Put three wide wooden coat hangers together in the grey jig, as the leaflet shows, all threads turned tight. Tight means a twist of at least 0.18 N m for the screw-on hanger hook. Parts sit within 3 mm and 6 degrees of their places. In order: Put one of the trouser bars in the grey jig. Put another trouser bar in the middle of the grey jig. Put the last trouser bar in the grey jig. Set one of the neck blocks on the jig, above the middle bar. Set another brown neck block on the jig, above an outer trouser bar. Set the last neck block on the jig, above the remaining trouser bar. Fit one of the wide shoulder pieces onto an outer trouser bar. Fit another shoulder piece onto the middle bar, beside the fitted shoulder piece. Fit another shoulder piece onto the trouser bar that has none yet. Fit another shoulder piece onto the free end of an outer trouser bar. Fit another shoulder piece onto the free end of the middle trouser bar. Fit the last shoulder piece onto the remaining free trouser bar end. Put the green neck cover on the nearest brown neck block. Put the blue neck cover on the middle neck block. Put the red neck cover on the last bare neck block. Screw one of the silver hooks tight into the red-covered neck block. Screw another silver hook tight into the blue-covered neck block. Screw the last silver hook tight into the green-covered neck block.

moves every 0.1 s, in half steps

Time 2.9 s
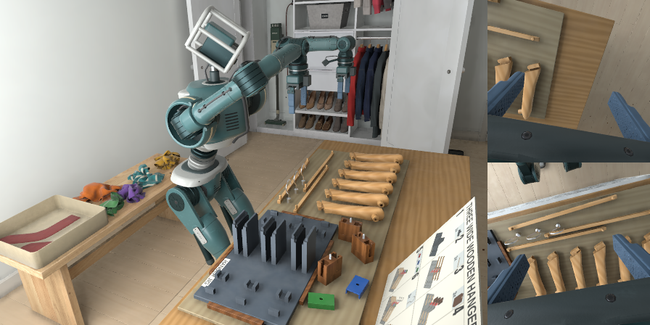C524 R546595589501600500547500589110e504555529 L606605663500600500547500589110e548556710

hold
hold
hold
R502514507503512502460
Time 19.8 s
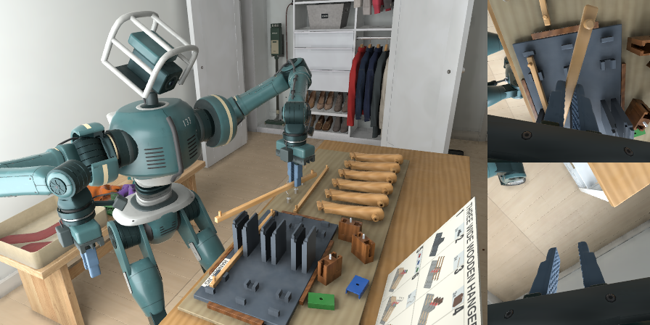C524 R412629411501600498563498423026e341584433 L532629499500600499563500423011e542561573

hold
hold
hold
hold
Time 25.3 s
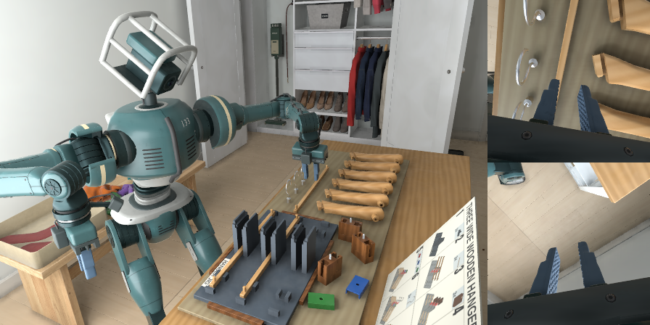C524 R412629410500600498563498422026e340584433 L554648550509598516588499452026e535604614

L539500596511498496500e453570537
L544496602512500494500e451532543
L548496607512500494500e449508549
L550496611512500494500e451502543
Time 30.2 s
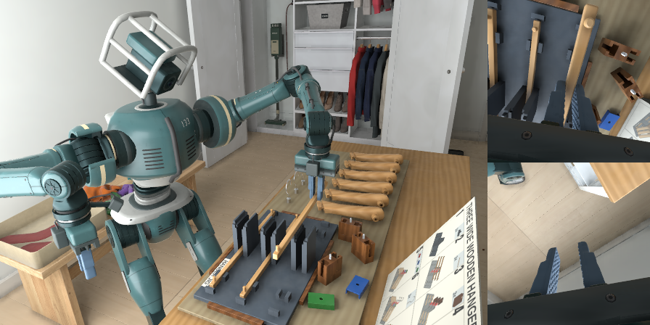C524 R412629410500600498563498422026e340584433 L546631482500600501589500454011e542564553

L493524465
L500518490
hold
hold
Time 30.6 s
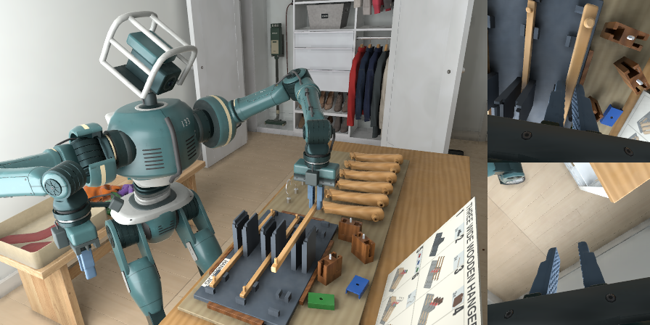C524 R412629410500600498563498422026e340584433 L544635475500600500589500454011e542565549

hold
L503510500
L503522500499500502500
L502544501
L502564501
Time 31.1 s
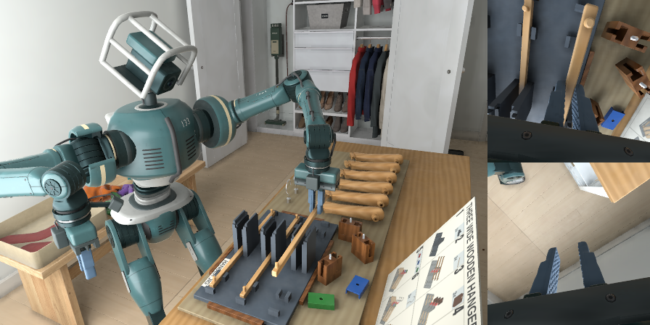C524 R412629410500600498563498422026e340584433 L545640475500600499589500454011e543567548

L500580500
L500584500
L500570500
L500552500e497508483
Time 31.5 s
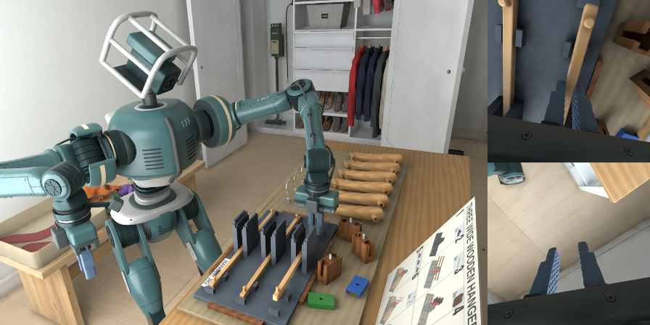C524 R412629410500600498563498422026e340584433 L545657475500600500589500454011e544574545

L499532502e494496488
L500516503e496494495
L499508502
hold
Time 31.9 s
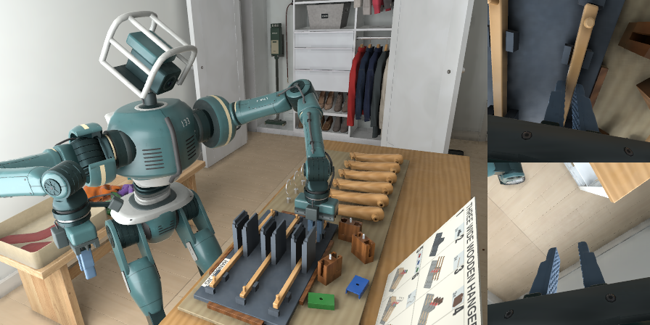C524 R412629410500600498563498422026e340584433 L545661475500600499589500454011e543573543

hold
hold
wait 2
L500500500500500500515
hold
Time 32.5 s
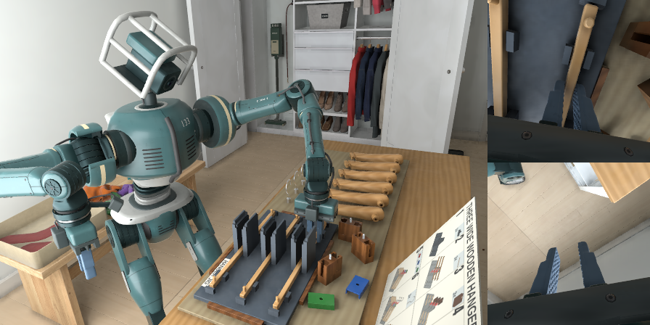C524 R412629410500600498563498422026e340584433 L545662475500600499589500454018e543573543

hold
hold
hold
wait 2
L502484501
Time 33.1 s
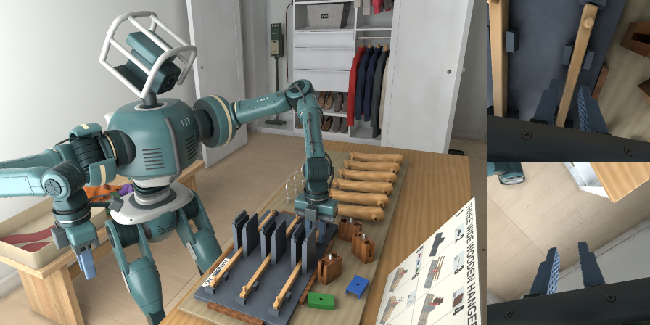C524 R412629410500600498563498422026e340584433 L545661476500600499589500454026e543573543

L503468500500500500520
L504454498497498500500
L512448494494490501500
L536454484487468501500
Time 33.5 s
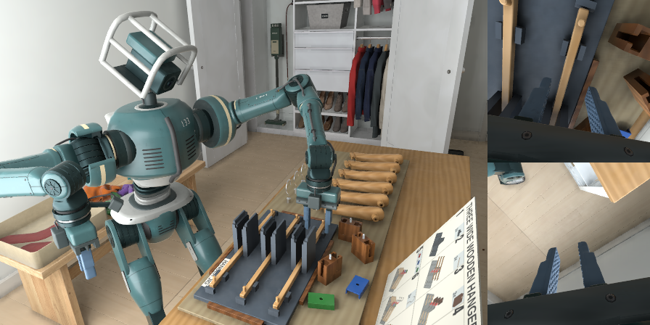C524 R411629410500600498563498422026e340584433 L547651475500600496591499459046e543569546

L563464475480446500500
L579476471476434502500
L583480469474430501500
L583482469474430501500
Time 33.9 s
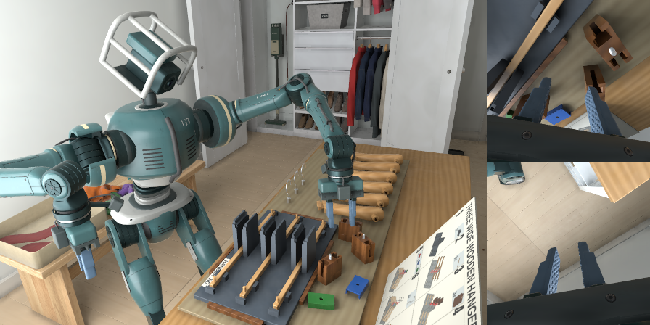C524 R412629410500600498563498422026e340584433 L561646469504598481600496501046e544569549

L579482471474434501500
L555496479483454500500
L530510490490474500500
L511512496
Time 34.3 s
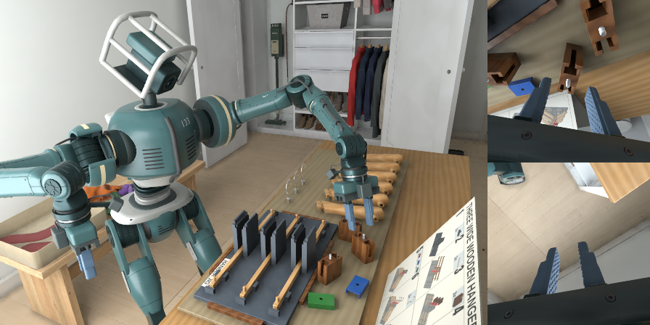C524 R412629410500600498563498422026e340584433 L574646465512595471593500538046e544570548

hold
hold
hold
hold
L503496502501500498500
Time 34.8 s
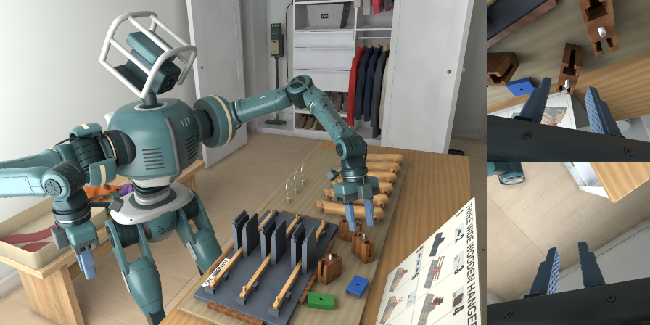C524 R412629410500600498563498422026e340584433 L574646465512595471593500537046e544571548

L506492505
L511488508501498496500
L517482515501498496500
L520476520502498494500
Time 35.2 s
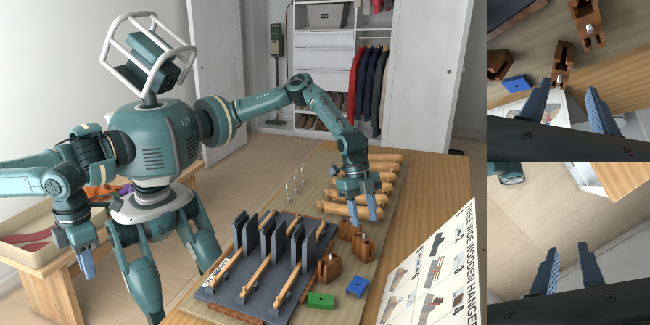C524 R412629410500600498563498422026e340584433 L577643467515595472592497538046e544569550

L525470523503496492500e495480514
L529466529503496492500e491472516
L533460532502496491500e492472521
L536456539503494490500e493472527
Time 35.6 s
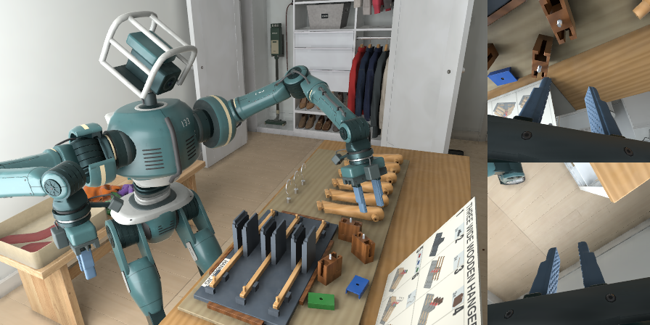C524 R411629410500600498563498422026e340584433 L582636473521594474591491541046e543564554

L538452546504492488500e491472528
L539448551504492488500e489470532
L540444557504492488500e487468535
L541440562504490488500e486468539
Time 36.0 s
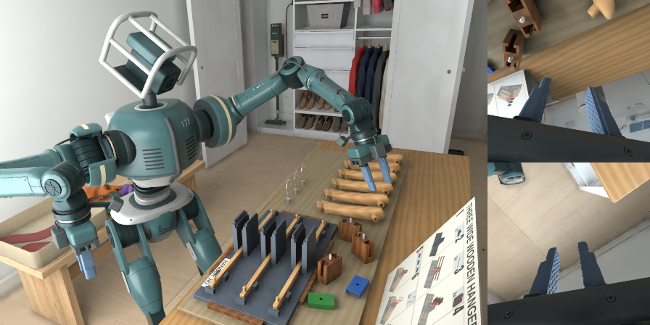C524 R412629410500600498563498422026e340584433 L592623485532592478587481546046e540558561

L539438568503490490500e484470543
L539438576504488491500e481472546
L537438582504486491500e480474550
L533438587503486490500e478474553
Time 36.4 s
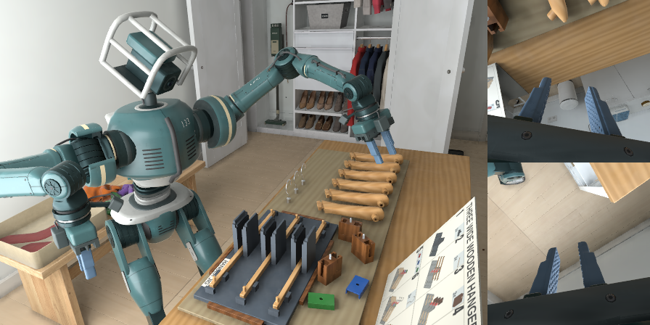C524 R412629410500600498563498422026e340584433 L599611500539590483581475552046e536552572

L530442594503486490500e476476557
L525444598503484492500e474480558
L520448601502484494500e475486561
L517454605501484496500e471490563
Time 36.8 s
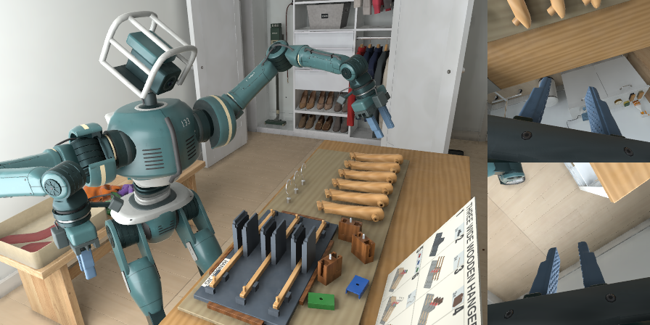C524 R412629410500600498563498422026e340584433 L605598523547588489572469561046e531547585

L510460607500482497500e471496563
L506468606498482499500e471500566
L499478606499484502500e471506566
L494486602498486503500e473512564
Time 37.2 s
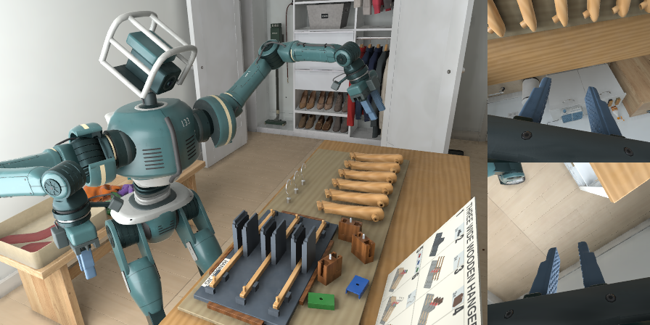C524 R412629410500600498563498422026e340584433 L605592544548587493565470569046e524548599

L489494599496486505500e471520563
L486502594495486506500
L483512587494488508500
L480520577494490508500
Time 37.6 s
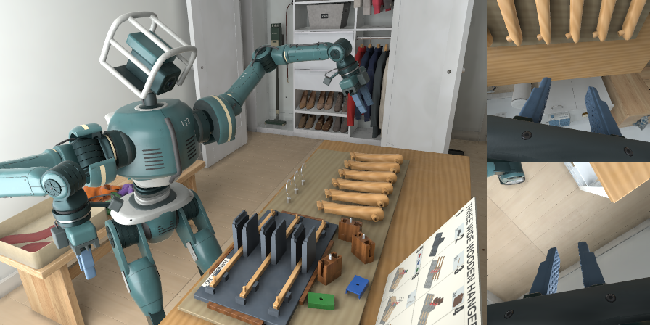C524 R411629410500600498563498422026e340584433 L602592564545589493560475577046e518553613

L477528568493492510500e482540551
L476532557493494512500e487548548
L476538547493498512500e489550542
L473540537493500512500e490550537
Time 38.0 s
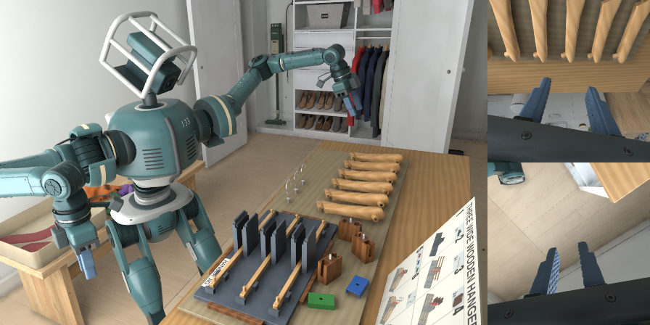C524 R412629410500600498563498422026e340584433 L596600577538592489558486580046e515563624

L471542526491502513500e493552532
L474542515491504513500e498554526
L475542507493506512500e503554520
L475540497494506511500e504552515
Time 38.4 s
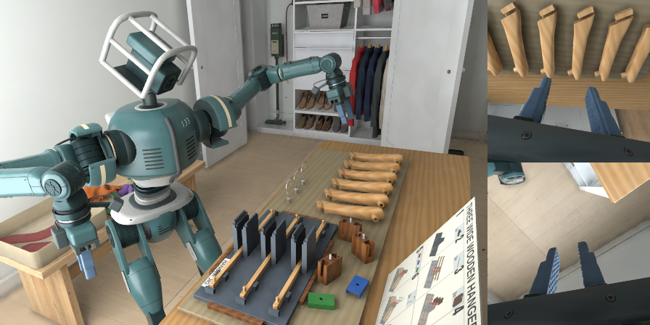C524 R412629410500600498563498422026e340584433 L591609580529594482562496579046e514575630

L474538488493510510500e507550510
L476534482493512510500e510552507
L479530477494512508500e513550502
L480526473495514506500e514542498
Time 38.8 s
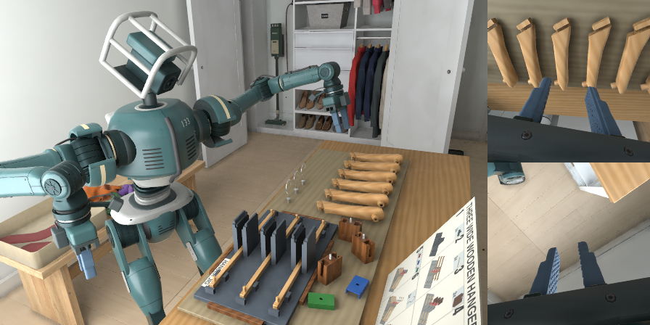C524 R412629410500600498563498422026e340584433 L586616577522595476567503574046e515586632

L480520470497514508500e516542495
L479516467498516506500e519538491
L481512466498516503500e516532492
L482510467498516503500e517530490
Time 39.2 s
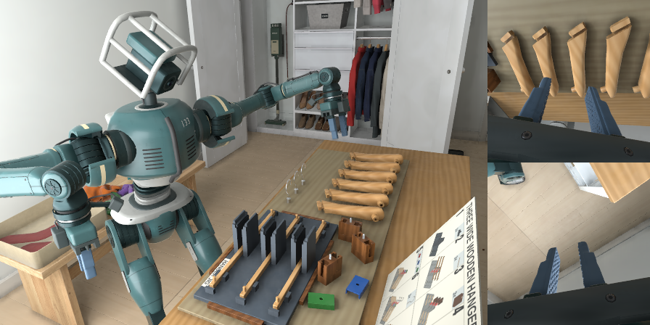C524 R412629410500600498563498422026e340584433 L581620569515595471576508564046e519594630

L485506467499516502500e518526489
Re500500500 L485502467500516500500e518524486
L484498468500514500500e516520485
L485496469498514499500e517514483
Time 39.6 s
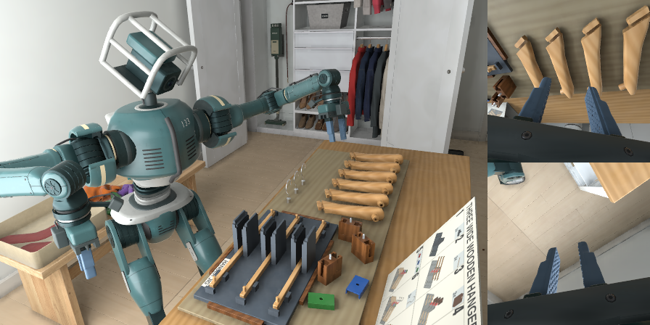C524 R412629410500600498563498422026e340584433 L578620562511595469583508555046e523599627

L487496473501514498500e516512485
L489494474502512497500e516508485
L489492477502512497500e513510485
L490492480502512497500e511510488
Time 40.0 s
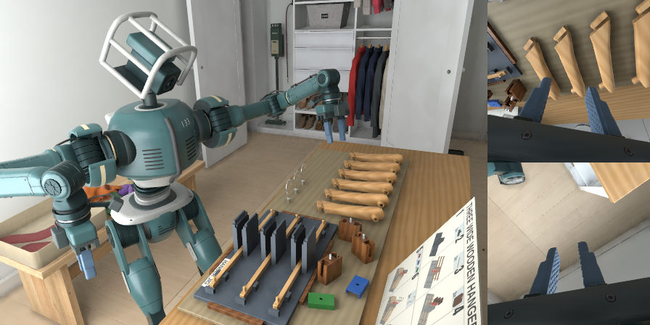C524 R412629410500600498563498422026e340584433 L576618556511595470588505547046e526601624

L491490481501510496500e511504488
L492492484502508497500e510502490
L492492487502508497500e510502490
L494492488501508498500e509498492
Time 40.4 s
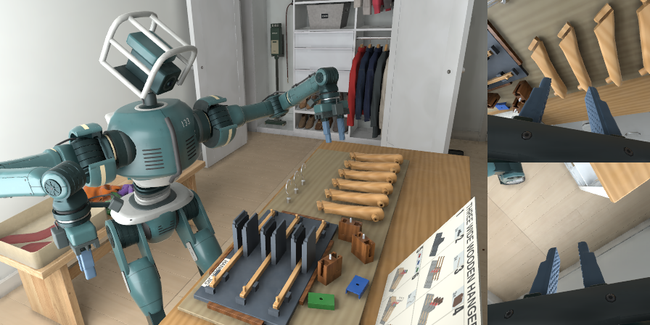C524 R411629410500600498563498422026e340584433 L574617553511595470591502542046e529602622

L494492491501506498500e506502492
L496492492501504498500
L498494493500504497500
L498498496501504498500
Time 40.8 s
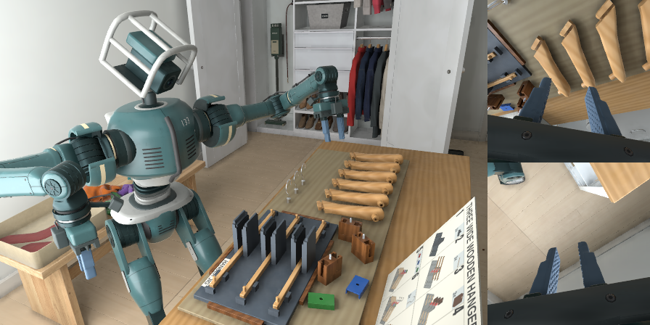C524 R412629410500600498563498422026e340583433 L573615551511595471592501538046e530602621

L497498498501502498500
L498498499
hold
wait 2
B500500495
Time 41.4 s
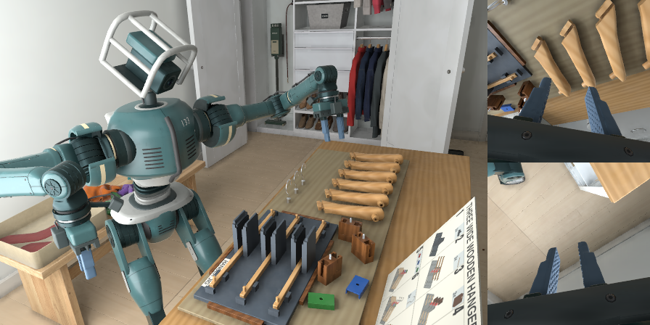C524 R412629410500600498563498422026e340583433 L573615551512595471593500538046e530601620

B500501481
B500501463
B500501450
B500501447
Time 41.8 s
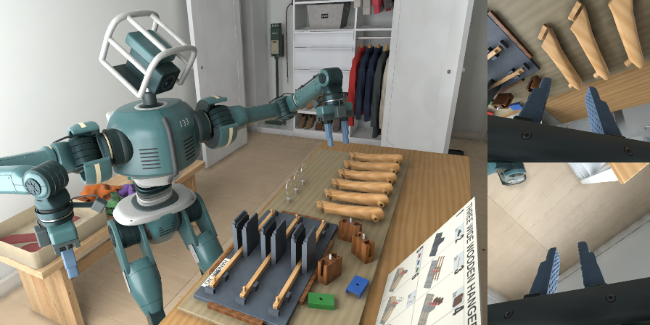C524 R399629412500600498555498417026e331583441 L573615537509595470596500528046e537601610

B500501453
B500500468
L500500500 B500500487
hold
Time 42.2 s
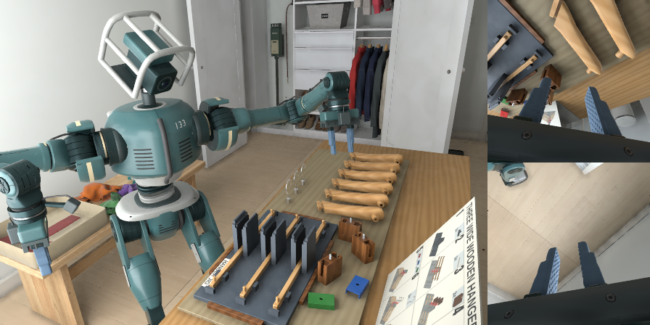C524 R386629415500600498546498411026e321584451 L572615521506595469598500519046e544601598

hold
hold
hold
L500508490502494501500
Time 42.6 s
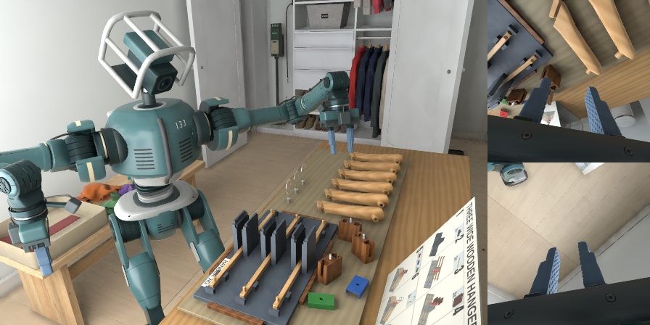C524 R387629415500600498547498412026e321583451 L572615522506595469598500519046e544601598

L501518476505486504500
L498534452510472507500
L498548432514462508500
L498558419516454509500
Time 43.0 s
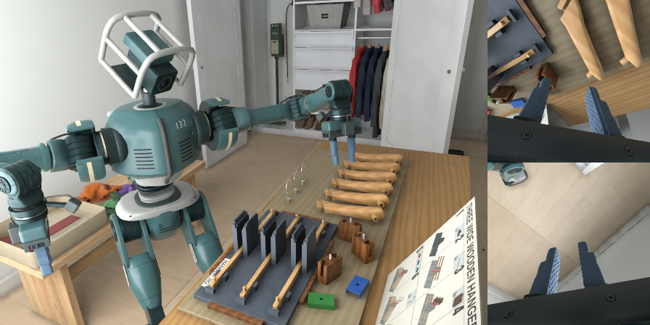C524 R387629415500600498547498412026e321583451 L572622512507597477593502537046e547596592

L497562413517448510500
L495564409517448510500
L495564409516448512500
L496560415516450512500e515472392
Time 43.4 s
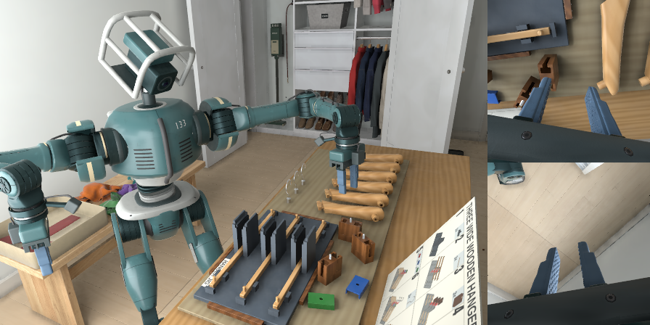C524 R387629415500600498547498412026e321583451 L571635493505600492572502569046e554588571

L496554425514456508500e506476400
L497542450508472506500e501490434
L499532477503488502500e501504468
L502518494500496500500
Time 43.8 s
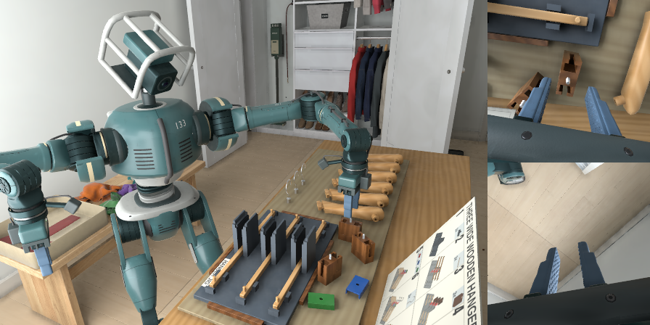C524 R387629414500600498547498412026e321583451 L571645482501600501555499584046e555586556

hold
hold
hold
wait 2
L500510500
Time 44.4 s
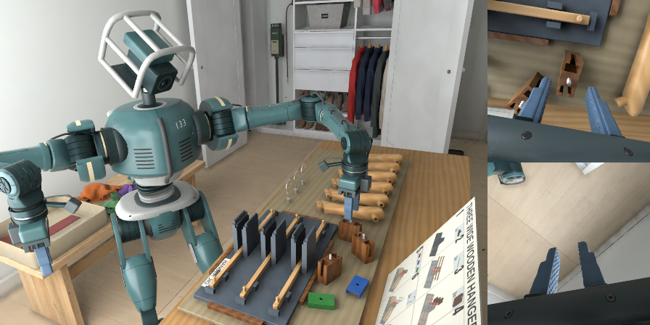C524 R387629415500600498547498412026e321583451 L571646482501600500554499584046e555586556

L500524500
L499542502
L499552502
L500550500
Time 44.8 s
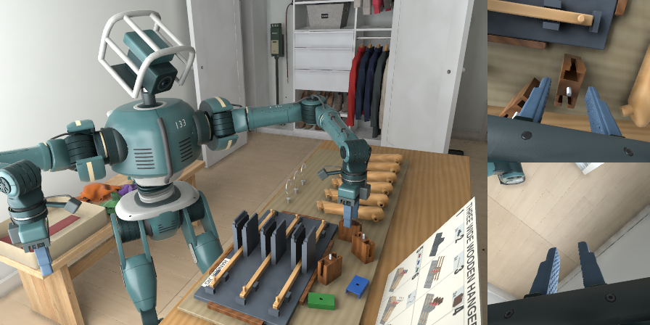C524 R387629415500600498547498412026e321583451 L571652482501600500555499584046e555588555

L500542500
L500532500
L500524500
hold
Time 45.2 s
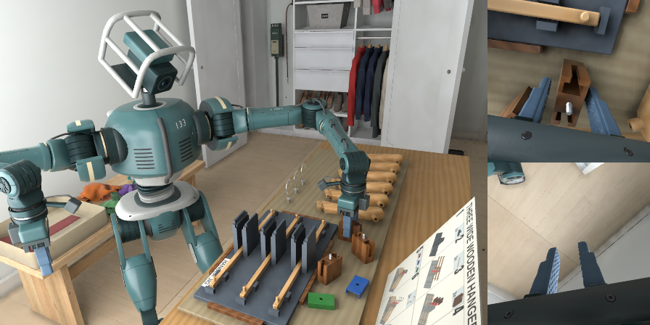C524 R387629415500600498547498412026e321583451 L571661482501600500555499584046e555591554

hold
L500500500499500502460
L500500500499500502460
L500500500500500500460
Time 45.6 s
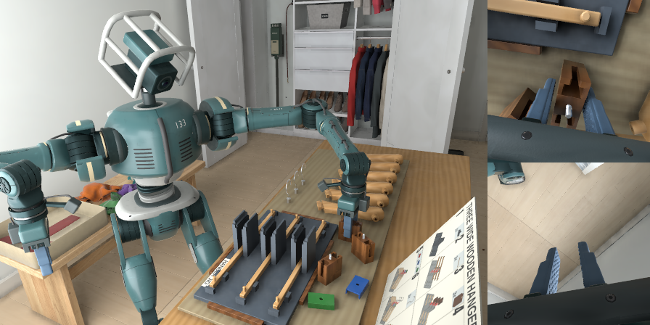C524 R387629415500600498547498412026e321583451 L571662482500600500555500584031e555591555

hold
hold
hold
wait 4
L500486500
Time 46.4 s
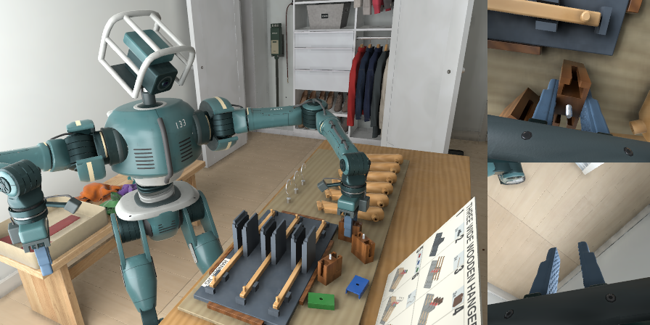C524 R387629415500600498547498412026e321583451 L571662482501600500555500584027e555591555

L498468499500502500500
L490448497500508500500
L478436493500518500500e498476503
L458422486500536500500e496468495
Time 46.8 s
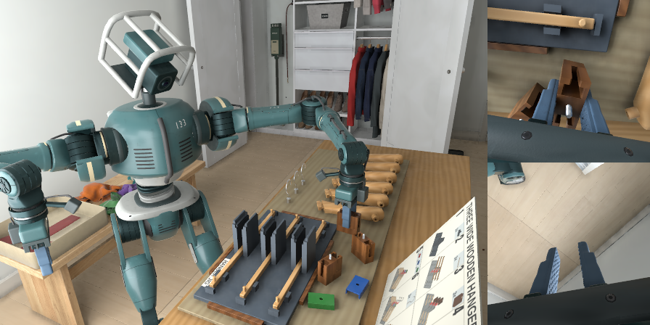C524 R387629415500600498547498412026e321583451 L569654482501600500558500581027e555588555

L438412479500550500500
L429408475502558501500
L426412475502560501500
L422434475500562500500
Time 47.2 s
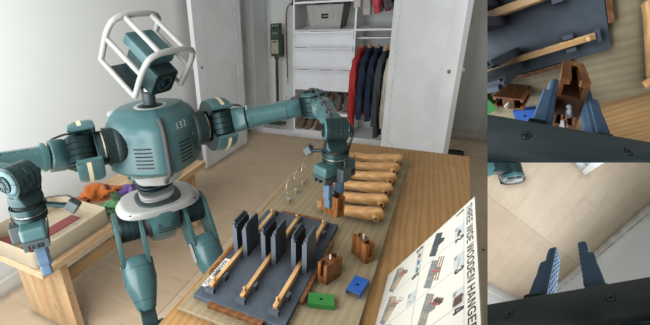C524 R387629415500600498547498412026e321583451 L554633476500600500587500549027e554581552

L420460473500560500500
L427482474500554500500e491478466
L431494476500548500500
L419498472500556500500
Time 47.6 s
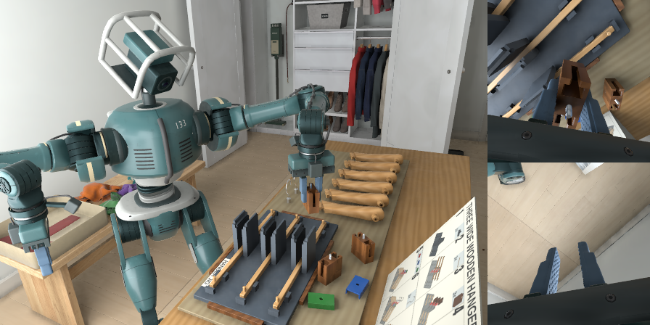C524 R387629415500600498547498412026e321584451 L540627471501600500599499514027e552577545

L402500468502568501500
L398502467502572501500
L408504470499564502500
L441514482499540502500e486494465
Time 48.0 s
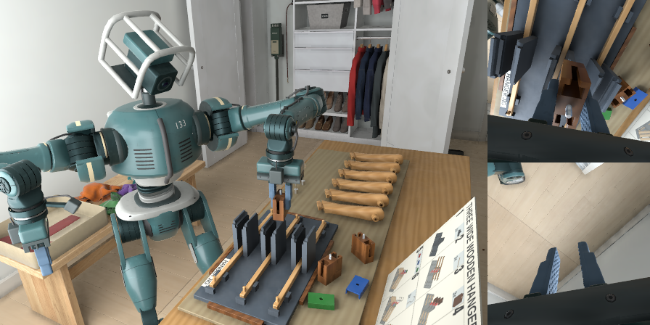C524 R387629415500600498547498412026e321583451 L517627464500600500592500461027e549576532

L474522491500518500500e495500484
L494516498500506500500
hold
hold
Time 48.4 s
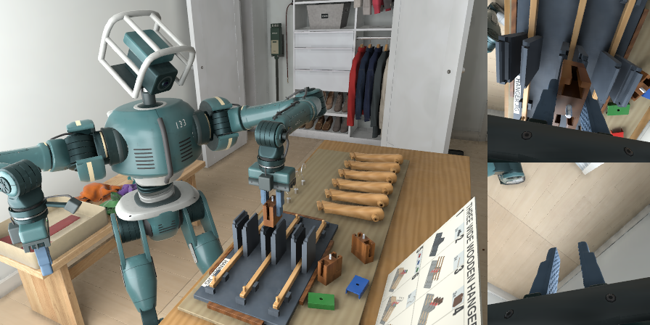C524 R387629415500600498547498412026e321583451 L514631463500600500588500453027e548576530

L500500500
hold
L500504500
L500508500
L502512501
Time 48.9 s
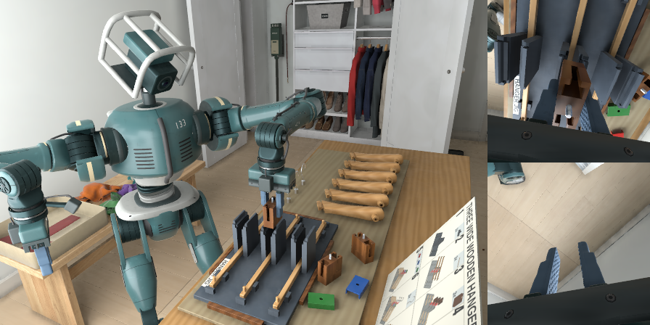C524 R387629415500600498547498412026e321583451 L514631463500600500588500453027e548577530

L502514501
L500514500
L500514500
L500512500
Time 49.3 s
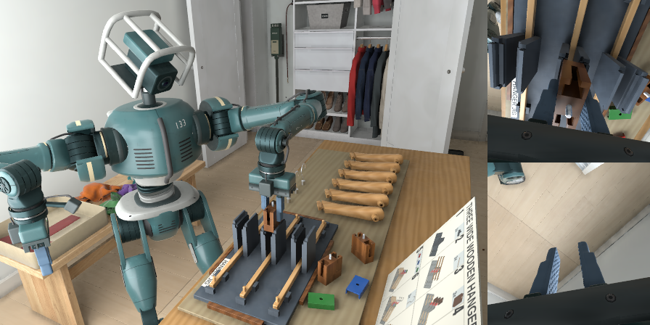C524 R387629415500600498547498412026e321583451 L514635463500600500588500453027e548578530

L500508500
L500504500
hold
hold
L500502500500500500519
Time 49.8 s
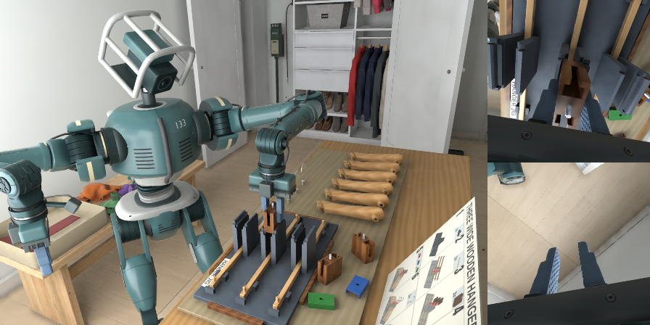C524 R387629415500600498547498412026e321583451 L514635463500600500588500453027e548579530

hold
hold
hold
L500500500
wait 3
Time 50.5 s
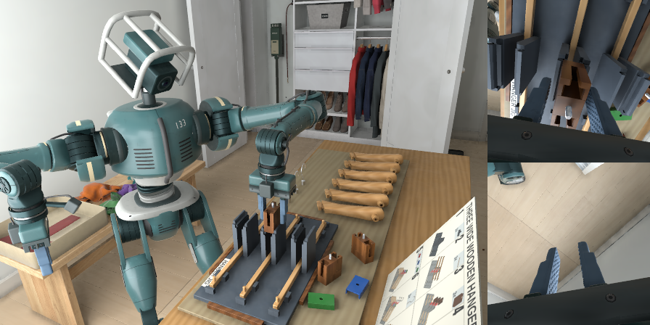C524 R387629415500600498547498412026e321583451 L514636463500600500588500453046e549579530

L500484500
L500468500
L501450498
L504440498499500502500
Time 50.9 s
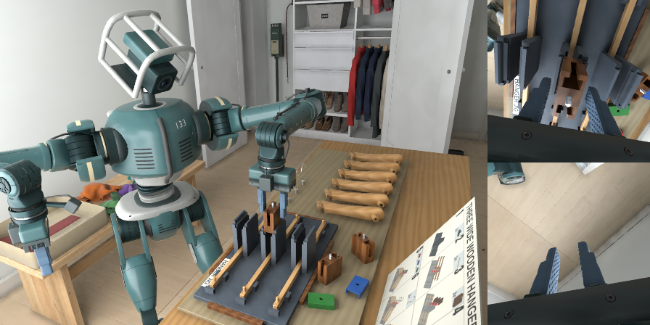C524 R387629415500600498547498412026e321583451 L514631463500600500588500453046e548577530

L518438493495504504500e498478513
L538446486490510507500e503486522
L568456475485516514500
L588468468479522519500
